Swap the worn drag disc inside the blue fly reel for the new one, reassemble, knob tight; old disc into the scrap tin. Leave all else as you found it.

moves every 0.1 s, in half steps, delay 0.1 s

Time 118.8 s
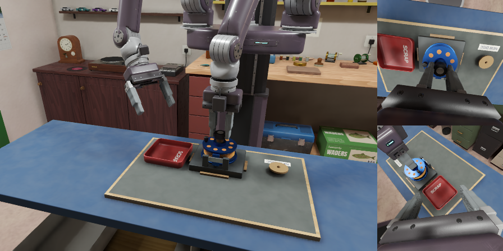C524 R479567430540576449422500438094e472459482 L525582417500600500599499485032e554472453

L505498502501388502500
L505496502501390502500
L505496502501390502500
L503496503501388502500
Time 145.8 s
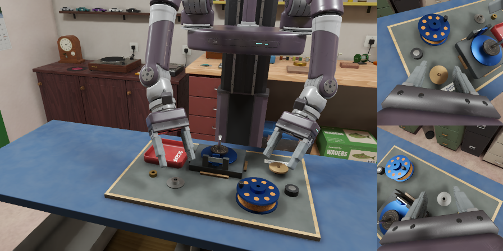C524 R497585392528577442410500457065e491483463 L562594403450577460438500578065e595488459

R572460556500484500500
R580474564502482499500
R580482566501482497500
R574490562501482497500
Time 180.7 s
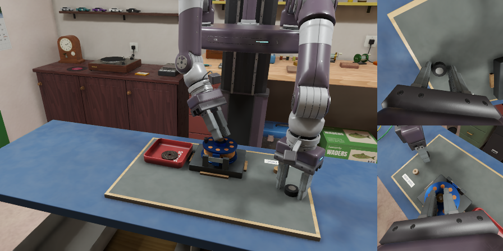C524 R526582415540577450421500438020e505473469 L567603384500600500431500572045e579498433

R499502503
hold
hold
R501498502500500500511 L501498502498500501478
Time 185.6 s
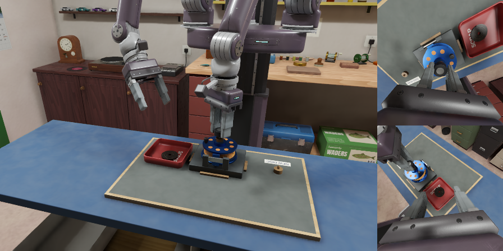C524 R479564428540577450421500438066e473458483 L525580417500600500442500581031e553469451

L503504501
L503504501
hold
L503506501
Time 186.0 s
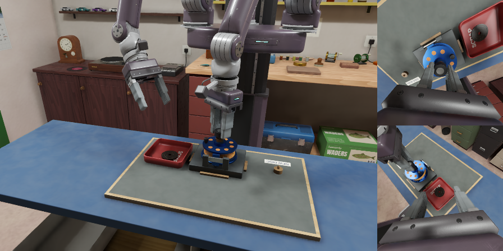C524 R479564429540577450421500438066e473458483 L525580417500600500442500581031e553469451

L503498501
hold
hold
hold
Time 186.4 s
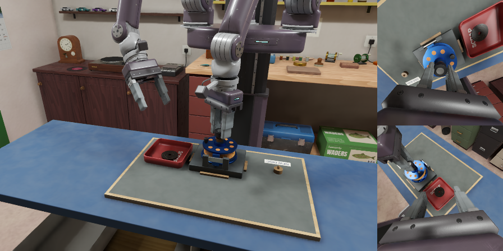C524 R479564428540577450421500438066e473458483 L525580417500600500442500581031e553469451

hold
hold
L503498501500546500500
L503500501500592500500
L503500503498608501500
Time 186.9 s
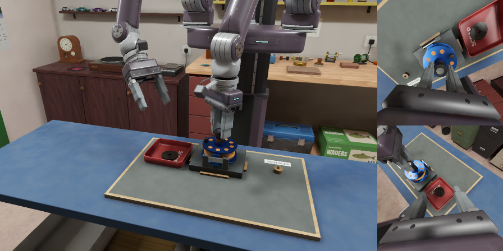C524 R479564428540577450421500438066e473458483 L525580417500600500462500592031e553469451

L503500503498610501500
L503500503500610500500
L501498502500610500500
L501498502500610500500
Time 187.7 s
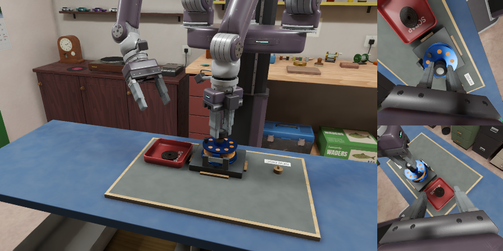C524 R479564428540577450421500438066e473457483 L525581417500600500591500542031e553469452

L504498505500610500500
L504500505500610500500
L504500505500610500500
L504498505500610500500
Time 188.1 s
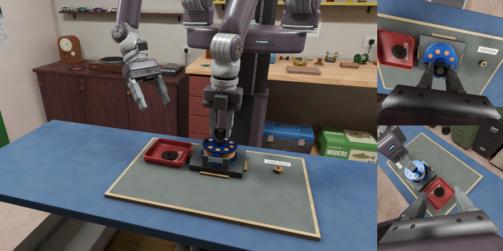C524 R479564428540577450421500438066e473457483 L525581417500600499592500462031e553469452

L506498504500610500500
L506498504499610498500
L506500504499612498500
L506500504501612497500
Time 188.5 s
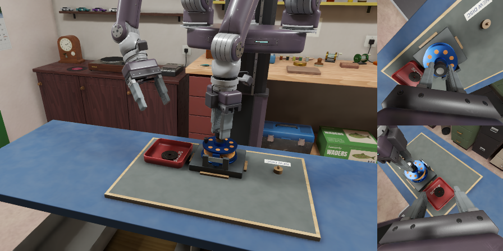C524 R479564428540577450421500438066e473457483 L525581417499600499535500407031e553469452

L506500504500610500500
L505500502500610500500
L507498502499610498500
L505498502499610498500
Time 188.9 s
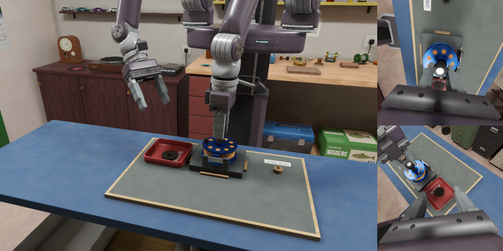C524 R479564428540577450421500438066e473457483 L525581417499600500455500411031e553470452

L505500502500610500500
L504500500500610500500
L504498500498610501500
L504498500498610501500
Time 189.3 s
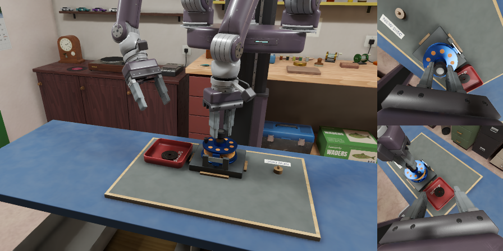C524 R479564429540577450421500438066e473457483 L525581417500600500402500481031e553470452

L504498500500598500511
L504498500500520500500
L503498501500436500500
L503498501500396500500
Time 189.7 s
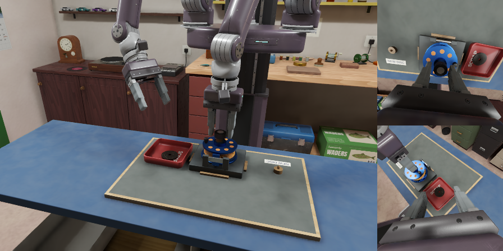C524 R479564428540577450421500438066e473458483 L526581417500600500403500526042e553470452

L501498502500390500500
L503498501500390500500
L503498501500390500500
L503498501500390500500
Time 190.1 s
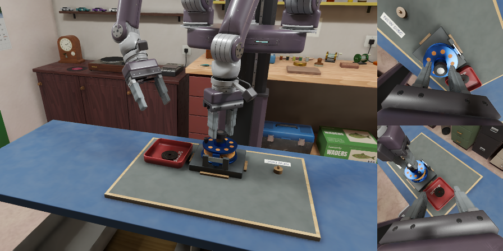C524 R479564428540577450421500438066e473458483 L525581417500600500414500450042e553470452

L501498502500390500500
L501498502502388499500
L503498503502388499500
L503498503500390500500
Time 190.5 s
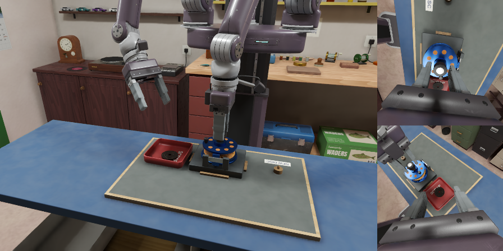C524 R479564428540577450421500438066e473458483 L525581417500600500478500402042e553470452

L503498501500390500500
L503498501500390500500
L503500501500390500500
L503498503501390502500
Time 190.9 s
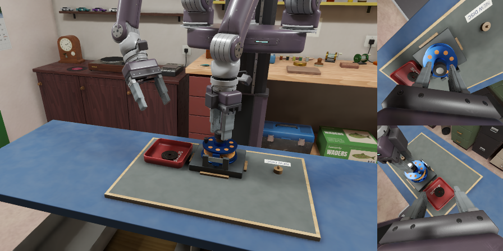C524 R479564428540577450421500438066e473458483 L525581417500600500565500424042e553470452

L503498503501388502500
L503498501500390500500
L503498501502390499500
L503498501500390500500
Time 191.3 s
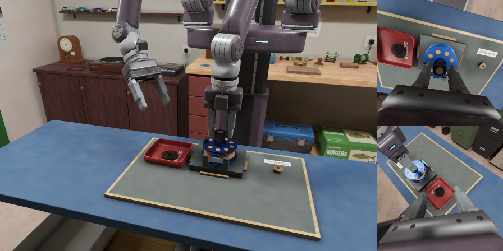C524 R479564428540577450421500438066e473458483 L525581417500600500600500496042e553470452

L503498501500390500500
L501498502501390502500
L503498501501390502500
L503498501500390500500
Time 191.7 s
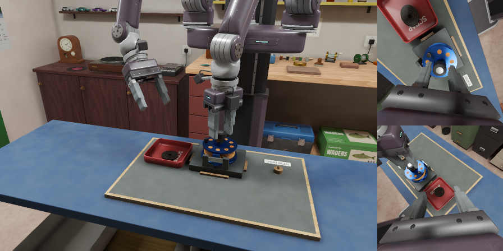C524 R479564428540577450421500438066e473458483 L525581417500600500578500563042e553470452

L503498501500390500500
L503498503500388500500
L503498503500388500500
L503498501500390500500
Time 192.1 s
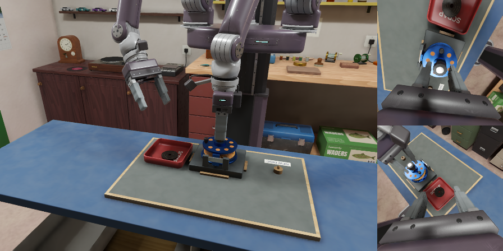C524 R479564428540577450421500438066e473458483 L525581417500600500507500600042e553470452

L501498502500398500500
L503498501500436500500
L503498501500476500500
hold
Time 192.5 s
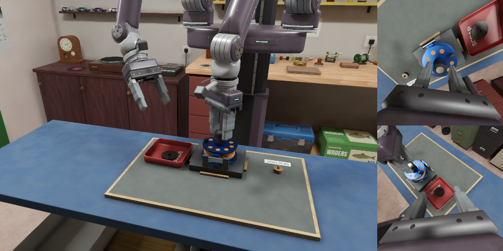C524 R479564428540577450421500438066e473458483 L525581417500600500442500582042e553470452

L501498502500502500480
hold
hold
hold
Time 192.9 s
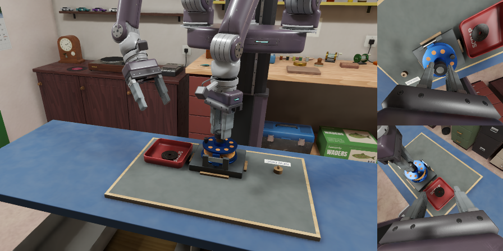C524 R479564428540577450421500438066e473458483 L525581417500600500441500581031e553470452

hold
hold
L503498501500544500500
L503498501498590501500
L503498503498610501500
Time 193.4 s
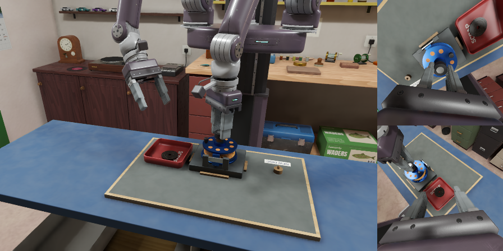C524 R479564428540577450421500438066e473458483 L525581417500600500470500595031e553470452

L503498503498610501500
L501500504498610501500
L501500504498610501500
L501500504499612503500
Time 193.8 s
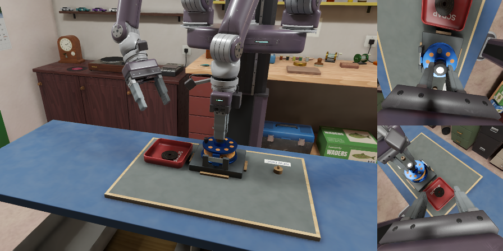C524 R479564428540577450421500438066e473457483 L525581417500600500540500591031e553471452

L501500504499610503500
L502500506499610503500
L504500505499612503500
L504500505499612503500
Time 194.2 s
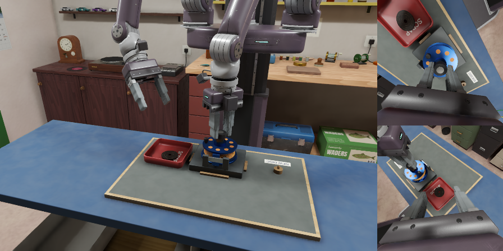C524 R479564428540577450421500438066e473457483 L525581416501600500595499533031e553471452

L504500505499610503500
L504500505501610502500
L504500505501612502500
L504500505501610502500
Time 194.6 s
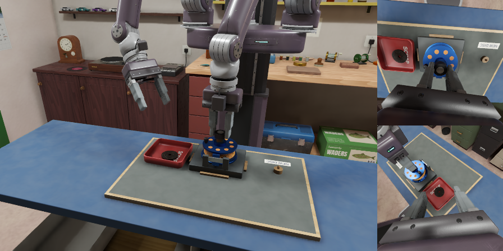C524 R479564428540577450421500438066e473457483 L525581416501600500588499453031e553471452

L506500504501610502500
L506500504501612502500
L506500504501610502500
L506500504501610502500
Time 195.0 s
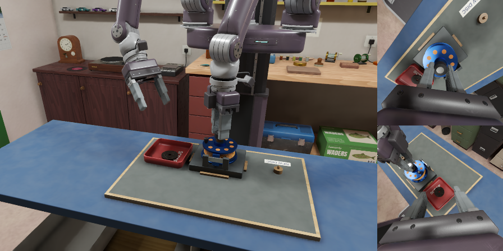C524 R479564429540577450421500438066e473457483 L525581417500600499515499401031e553471452

L506500504500610500500
L506500504500610500500
L506500504500610500500
L505500502500610500500
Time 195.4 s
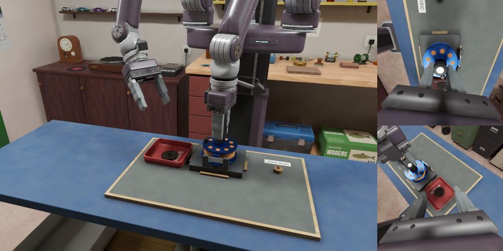C524 R479564428540577450421500438066e473457483 L525581417500600500446500416031e553471453

L505500502500612500500
L505500502500610500500
L505500502500610500500
L505500502500610500500
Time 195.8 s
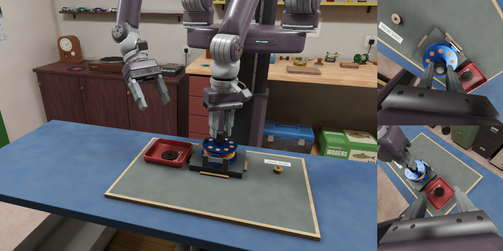C524 R479564429540577450421500438066e473458483 L525581417500600500402500482031e553471452

L504500500498596501511
L504500500500520500500
L504500500500438500500
L503498501500396500500
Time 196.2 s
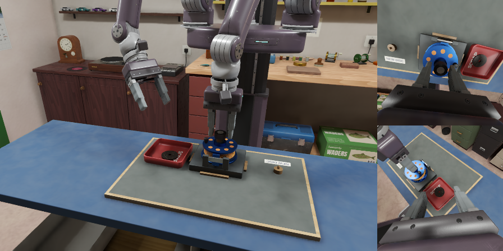C524 R479564429540577450421500438066e473458483 L526581417500600500402500519042e554471452

L501496502500390500500
L501496502500390500500
L501498502500390500500
L503498501500390500500
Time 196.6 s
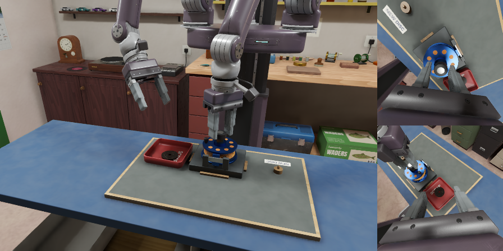C524 R479564428540577450421500438066e473458483 L525581417500600500419500441042e554471453

L503498501500390500500
L503498501500388500500
L503498501500388500500
L503498501500390500500
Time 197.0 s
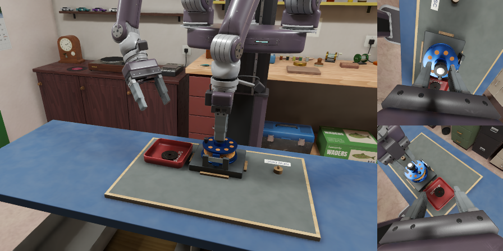C524 R479564428540577450421500438066e473458483 L525581417500600500488500401042e554471453

L503498501500390500500
L503498501500390500500
L503498501501390502500
L503498501501390502500
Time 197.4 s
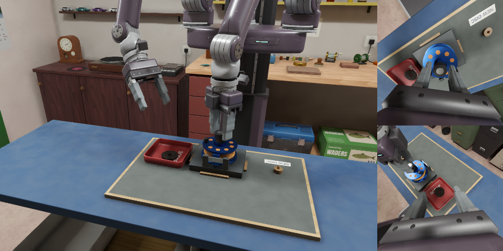C524 R479564428540577450421500438066e473458483 L525581417500600500572500430042e554471453

L503498501502388499500
L503498501502388499500
L501498502500390500500
L503498503500390500500
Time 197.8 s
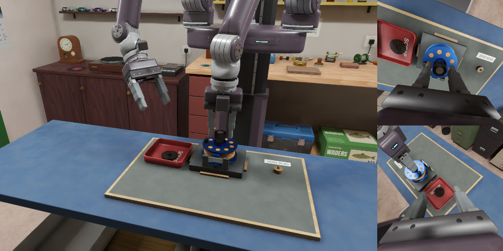C524 R479564428540577450421500438066e473458483 L525581417500600500600500496042e554471453

L503498503500390500500
L503498501500390500500
L503498501500390500500
L503500501501390502500
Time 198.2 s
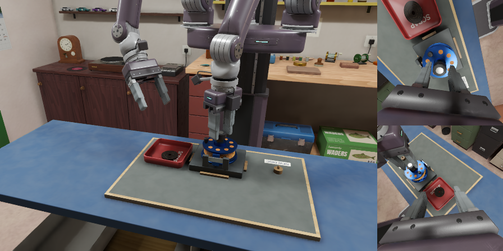C524 R479564428540577450421500438066e473458483 L525581417500600500572500570042e554471453

L503500501500390500500
L503498501500390500500
L501496502500388500500
L503498503500388500500
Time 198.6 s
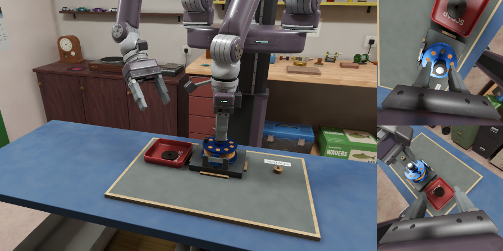C524 R479564428540577450421500438066e473458483 L525581417500600500487500599042e554472453

L503498501500398500500
L503498501500436500500
hold
hold
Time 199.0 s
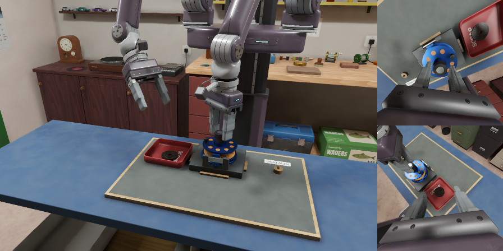C524 R479564428540577450421500438066e473458483 L525581417500600500441500581042e554471453

L503498501500500500481
hold
hold
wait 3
L503498501498540501500
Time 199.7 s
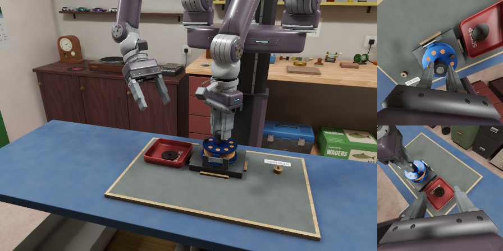C524 R479564428540577450421500438066e473458483 L525581417500600500441500581032e554472453

L503498501498582501500
L503498501498596501500
L503498503498596501500
L501498504498598501500
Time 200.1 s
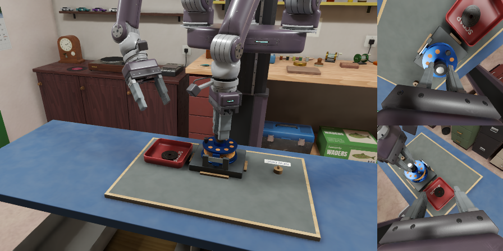C524 R479564428540577450421500438066e473458483 L525581417500600500484500599032e554472453

L501498504498598501500
L501498504499598503500
L501498504499598503500
L501498504499598503500
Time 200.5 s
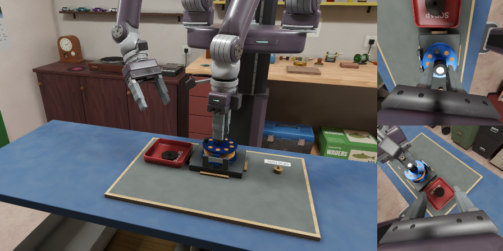C524 R479564428540577450421500438066e473457483 L525581417500600500554499584032e554472453

L502498506499598503500
L502498506499598503500
L504498505499598503500
L504498505499598503500
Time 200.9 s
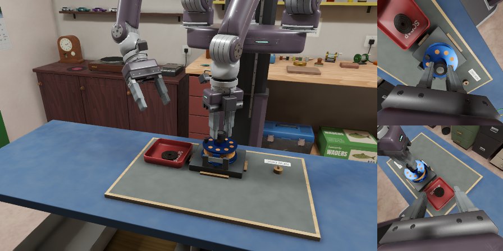C524 R479564428540577450421500438066e473457483 L525581416501600500598499518032e554472453

L504498505499596503500
L504498505501590502500
L504498505501584502500
L505498507501578502500
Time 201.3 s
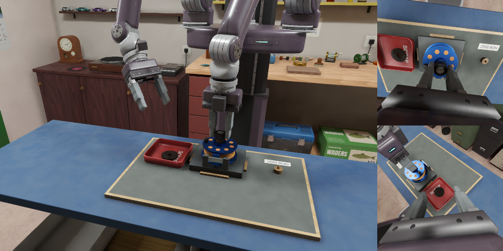C524 R479564428540577450421500438066e473457483 L525581416501600499587499451032e554472453

L507500506501578502500
L506500504501578502500
L506500504501578502500
L506500504503578501500
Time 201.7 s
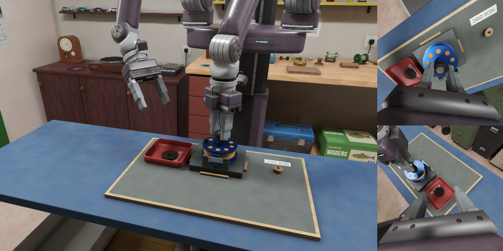C524 R479564428540577450421500438066e473457483 L525581417500600499552499415032e554472453

L506500504502578499500
L506500504502578499500
L506500504502578499500
L508500504500578500500
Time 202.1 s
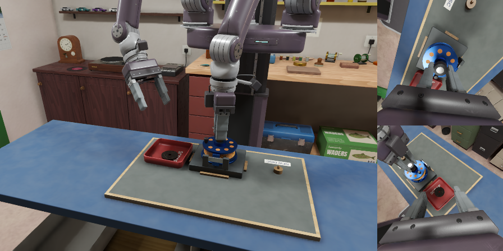C524 R479564429540577450421500438066e473457483 L525581417500600499496499400032e554472453

L508500504500578500500
L507500502500578500500
L507500502500578500500
L507500502500578500500
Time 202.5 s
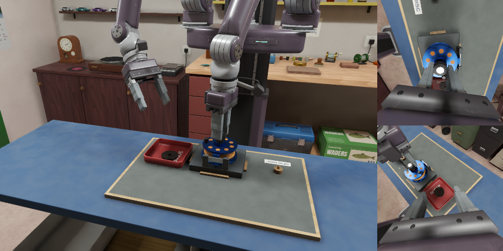C524 R479564428540577450421500438066e473457483 L525581417500600500442500419032e554472453

L505500502500578500500
L505500502500578500500
L505500502500578500500
L504500500500578500500
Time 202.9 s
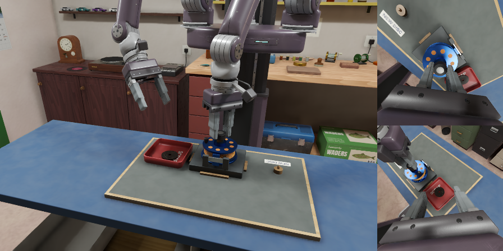C524 R479564428540577450421500438066e473458483 L525582417500600500404500471032e554472453

L504500500498578501500
L504500500498578501500
L504500500498572501500
L504500500498546501500
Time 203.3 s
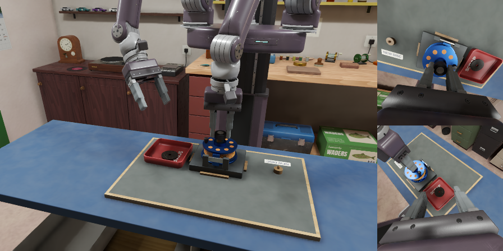C524 R479564429540577450421500438066e473458483 L525582417500600500402500521032e554472453

L504500500498518501500
hold
hold
L503500501498458501511
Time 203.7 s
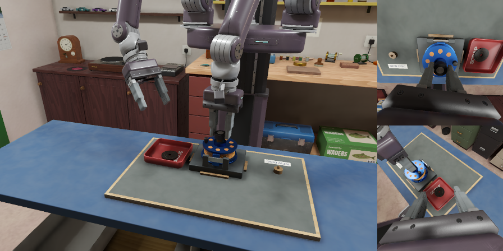C524 R479564429540577450421500438066e473458483 L525582417500600500409500541032e554472453

L503500501500416500500
L503498501500400500500
L503498501500398500500
L503498501500400500500
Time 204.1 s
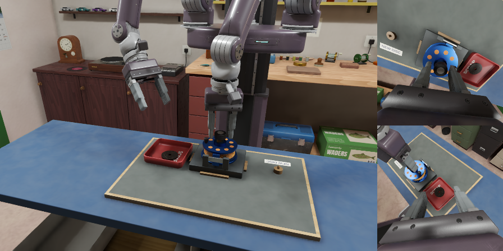C524 R479564428540577450421500438066e473458483 L525582417500600500400500494043e554472453

L503498501500400500500
L503498501500400500500
L503498503500400500500
L503498501500400500500
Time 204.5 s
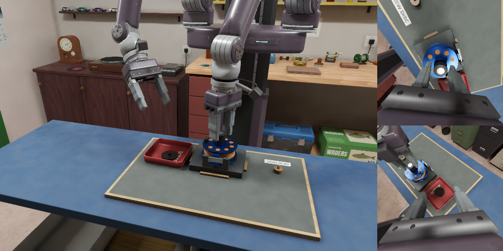C524 R479564428540577450421500438066e473458483 L525582417500600500431500428043e554472453

L501498502500398500500
L501498502502400499500
L503498501502400499500
L503498501500400500500
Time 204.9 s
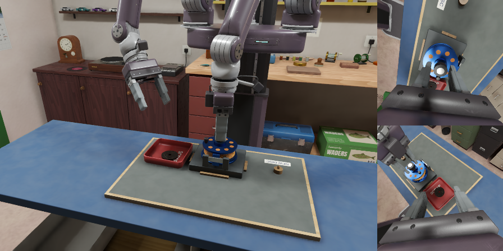C524 R479564428540577450421500438066e473458483 L525582417500600500499500400043e554472453

L503498501500406500500
L503498503500440500500
hold
hold
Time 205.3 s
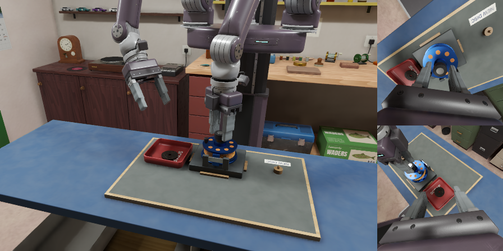C524 R479564428540577450421500438066e473458483 L525582417500600500558500418043e554472453

hold
L503498501500500500480
hold
hold
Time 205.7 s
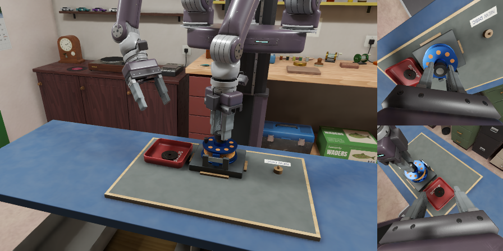C524 R479564428540577450421500438066e473458483 L525582417500600500559500419032e554472453

hold
L503500501501518502500
L503500501501548502500
L503500501500570500500
